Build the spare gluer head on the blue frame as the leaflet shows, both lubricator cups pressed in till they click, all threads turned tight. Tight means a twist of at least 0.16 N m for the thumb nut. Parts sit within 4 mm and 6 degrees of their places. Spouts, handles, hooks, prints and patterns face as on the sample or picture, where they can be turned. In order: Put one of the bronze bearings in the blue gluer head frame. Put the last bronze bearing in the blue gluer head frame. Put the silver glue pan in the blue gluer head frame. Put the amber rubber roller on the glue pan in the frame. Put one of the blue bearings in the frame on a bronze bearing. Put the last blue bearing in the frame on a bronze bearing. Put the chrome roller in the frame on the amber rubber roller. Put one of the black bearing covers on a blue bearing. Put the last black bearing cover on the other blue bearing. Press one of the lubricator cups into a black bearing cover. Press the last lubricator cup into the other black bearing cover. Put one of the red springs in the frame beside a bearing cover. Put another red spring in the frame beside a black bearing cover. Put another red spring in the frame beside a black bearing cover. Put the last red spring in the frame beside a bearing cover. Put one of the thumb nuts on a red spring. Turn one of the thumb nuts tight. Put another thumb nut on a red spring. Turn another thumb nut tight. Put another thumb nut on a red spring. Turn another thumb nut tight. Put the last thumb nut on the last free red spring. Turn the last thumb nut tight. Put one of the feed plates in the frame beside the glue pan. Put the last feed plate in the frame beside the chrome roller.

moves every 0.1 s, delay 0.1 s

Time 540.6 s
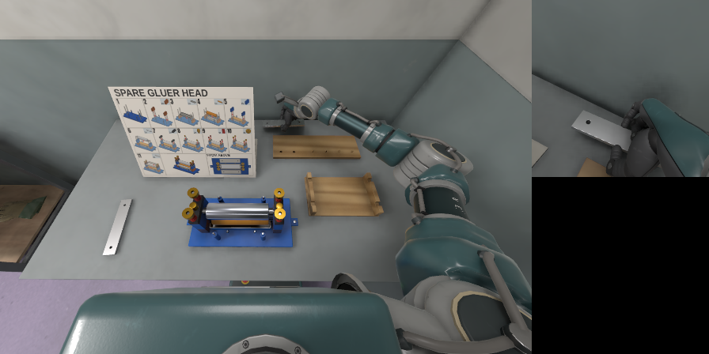C559 R518630392467595499497500600018t518524607i517568608m506545563r490543556l478542551e589579304 E500560

hold
hold
R499488499500496500500e502491502
R499475499500492500500
R499459500500488500500
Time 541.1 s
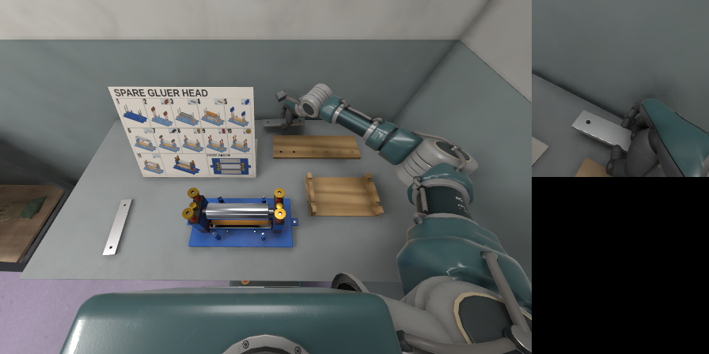C559 R518627392467594498493500600018t518524607i517568608m506545563r490543556l478542551e590578304 E500560

R499450498500485500500
R499444497500483500500
R498445492500483500500
R497447485500482500500e504478502
R497451476500482500500
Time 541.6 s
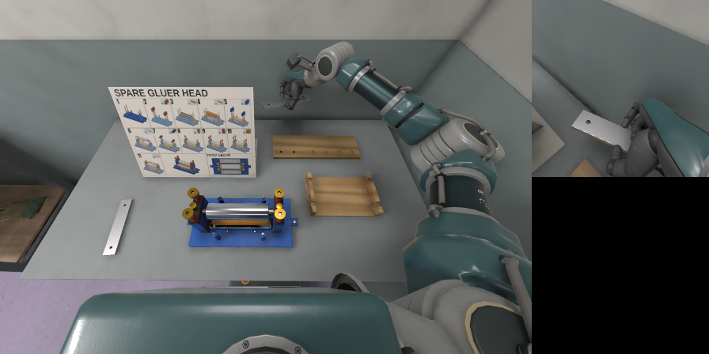C559 R518601389469594489466500594018t518524607i517568608m506545563r490543556l478542551e592568307 E500560

R496459466500483500500
R495468457500483500500
R494476451499482500500
R494482448499482500500
R494487446499483500500e516497486
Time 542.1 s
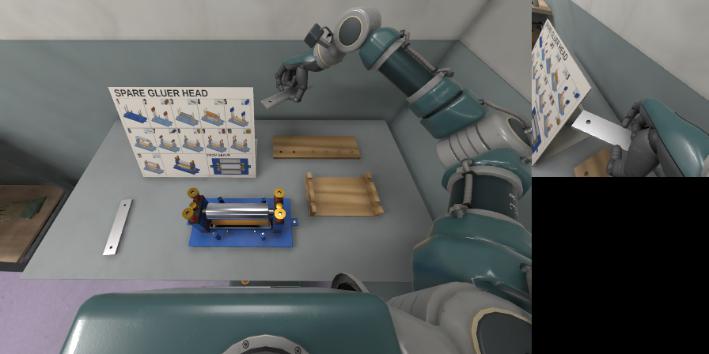C559 R516583369474595480438499578018t518524607i517568608m506545563r490543556l478542551e598561303 E500560

R494488446499483500500
R493488446499483500500
R493489445499482500500
R493489445500482500500
R493489445500483500500
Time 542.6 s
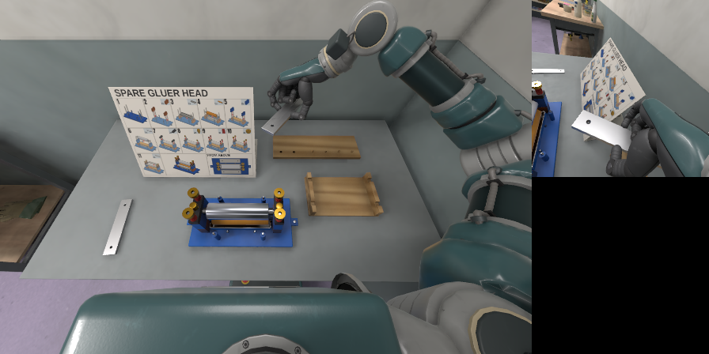C559 R514577341482595473417499555018t518524607i517568608m506545563r490543556l478542551e605560297 E500560

R493489445499483500500e506496493
R493489445499483499500e506495494
R493489445499483499500e504495496
R492490445499482500500
R492493446499482500500
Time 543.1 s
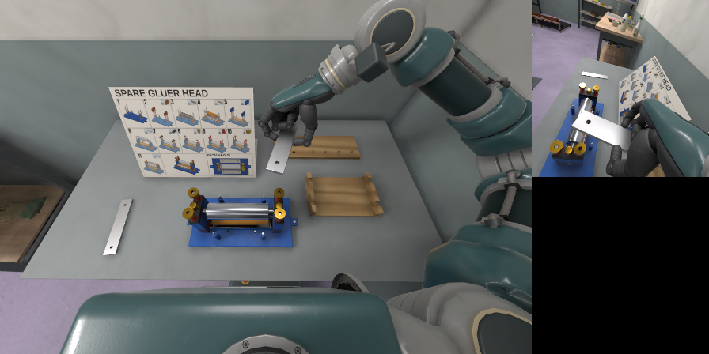C559 R512571313491595469404500527018t518524607i517568608m506545563r490543556l478542551e608558293 E500560

R493499447499483500500
R494510456499486500500
R495522468499489500500
R497531483499494500500
R498534494
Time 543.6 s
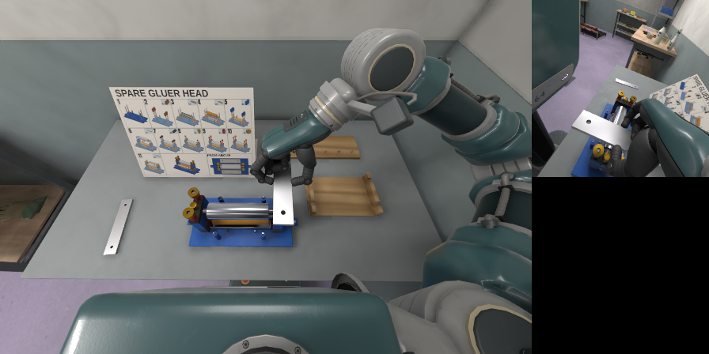C559 R510576291500595467400500501018t518524607i517568608m506545563r490543556l478542551e608561294 E500560

R499535499e507513488
R499534499
R499528499
R498520499
R499510499
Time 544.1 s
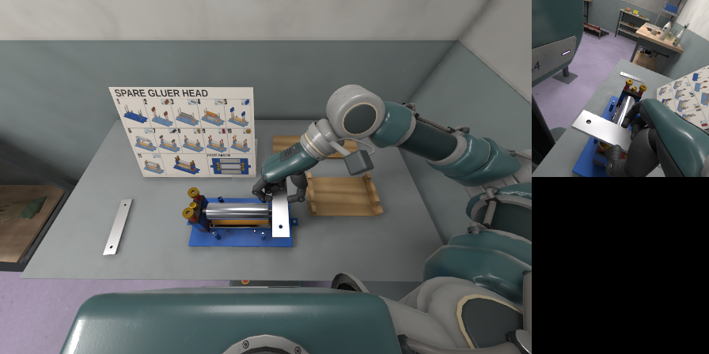C559 R510593291499594467400500501018t518524607i517568608m506545563r490543556l478542551e610569289 E500560

hold
hold
hold
R499502500
R499504500
R499508499
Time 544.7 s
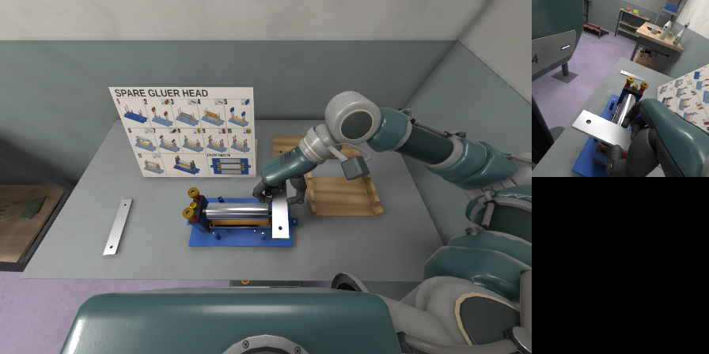C559 R510595291499594467400500501018t518524607i517568608m506545563r490543556l478542551e610569288 E500560

R499510499
R499509499500499500500
R499507499
R499505499
R499505499t500509497i502489496
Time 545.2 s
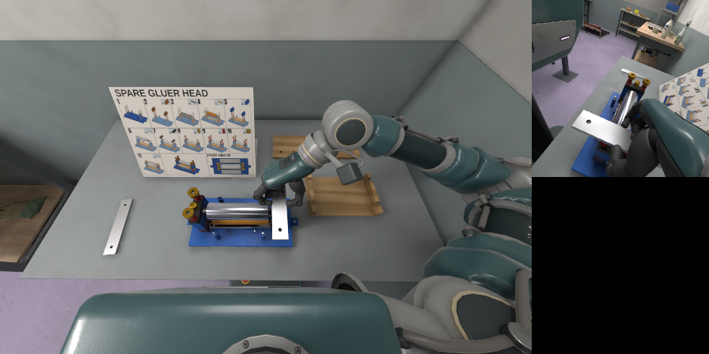C559 R510599291499594467400499500018t518524607i517568608m506545563r490543556l478542551e611571287 E500560

Rt500503499i501496499
R500504499500500500500t499499500i500501500
Rt499498501
R499502498t499497500i499502500
Rt499497500i499502500
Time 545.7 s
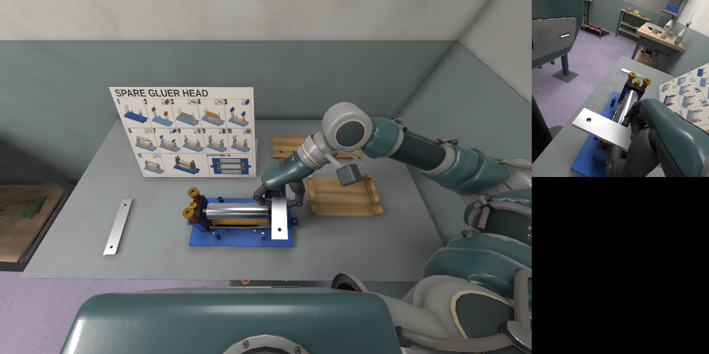C559 R510600291499594467400499500020t518523607i517570608m506545563r490543556l478542551e611572287 E500560

Rt499495500i499507500m500500502r500499501l500499501
Rt499497500i499506500m500499506r500500504l500499504
Ri500503500m500500506r500499506l500499503
Rt499500500m500500506r500496508l501499505
Rm500500502r500497508l501499504
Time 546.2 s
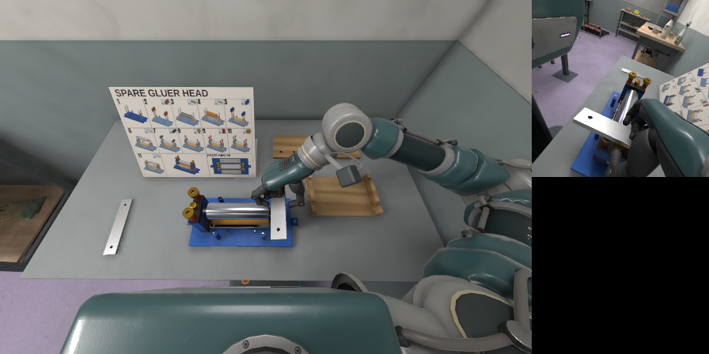C559 R510600291499594467400499500028t517518607i516576608m506544568r490543560l478540554e611572287 E500560

Rm500500503r500499508l501499504
Rm500499504r500501506l500500502
Rl500500501
Rm500500502r500501503
hold
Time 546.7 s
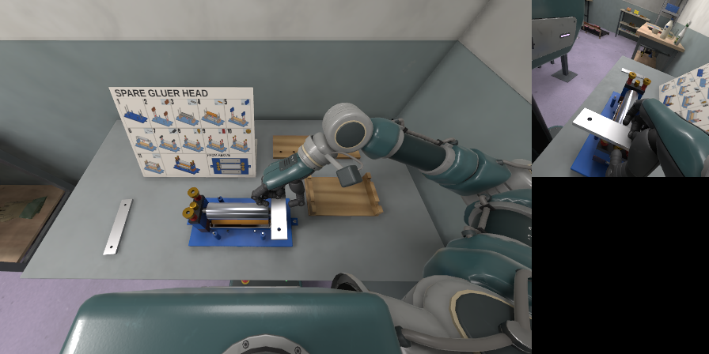C559 R510600291499594467400499500027t516518607i516576608m506543574r490539568l479539559e611572287 E500560

Rr500500502
R499500499
R499497499r500500501
R499492499
R499487499r500501498
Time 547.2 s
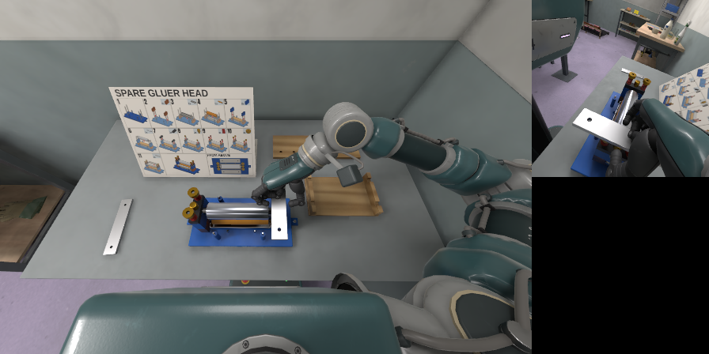C559 R510599291499594467400499500027t516518607i516576608m506544574r490539570l479539559e611571287 E500560

R499485499r500501496
R499487499
R499492499
R499497499
hold
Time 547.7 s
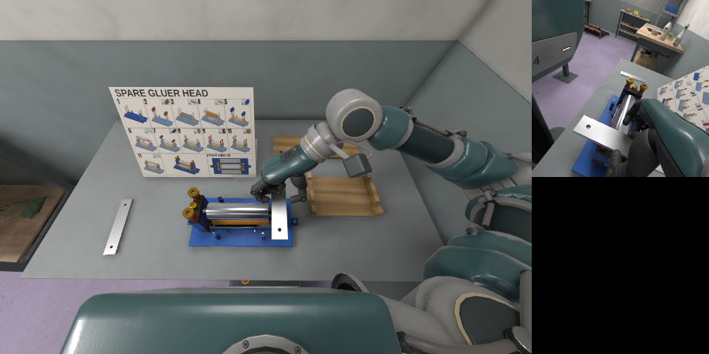C559 R510593291499594467400499500027t516518607i516576608m506544575r490540566l479539559e610569288 E500560

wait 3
Re502496497
hold
Re502493496
Re502493495
Re502491495
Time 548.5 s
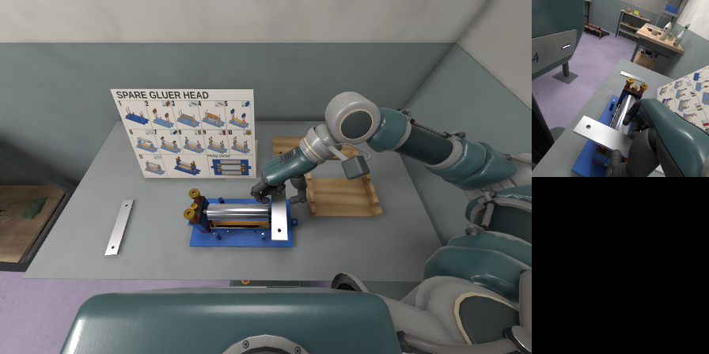C559 R510595291499594467400499500027t516518607i516576608m506544575r490540566l479539559e611569288 E500560

Re502491495
R499501499e502490494
Re502489494
Re502488494
Re502488494
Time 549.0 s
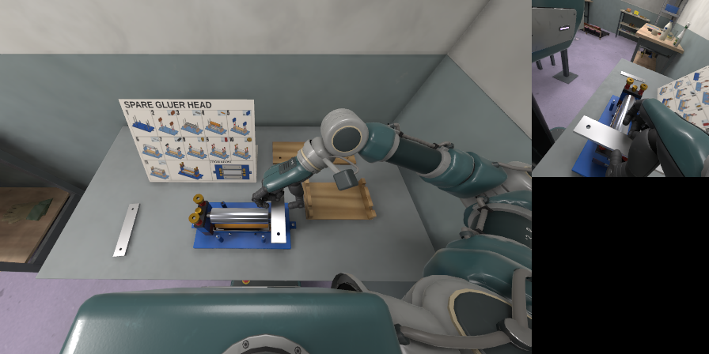C559 R510604291499594467400499500027t516518607i516576608m506544575r490540566l479539559e611573286 E500560

Re501487494
Re501487494
Re501487494
Re501487494
Re501486494
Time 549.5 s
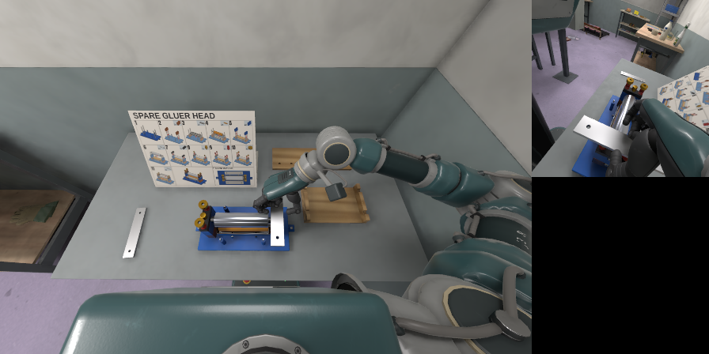C559 R510614291499594467400499500027t516518607i516576608m506544575r490540566l479539559e611577284 E500560

Re500486495
Re500486495
Re500486495
Re500486495
Re499486495
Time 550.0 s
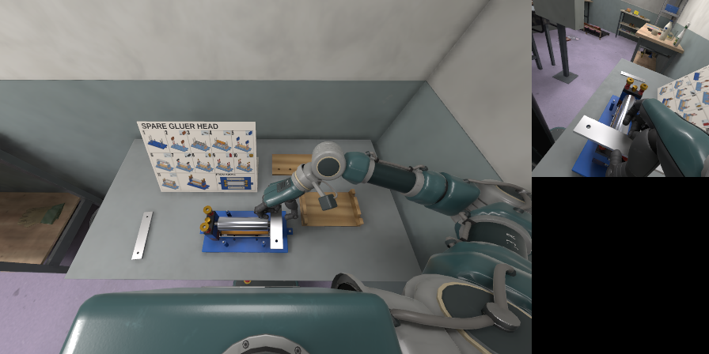C559 R510625291499594467400499500027t516518607i516576608m506544575r490540566l479539559e611581282 E500560

Re499485495
Re499484496
Re499486496
Re499489497
R499499498e500491497
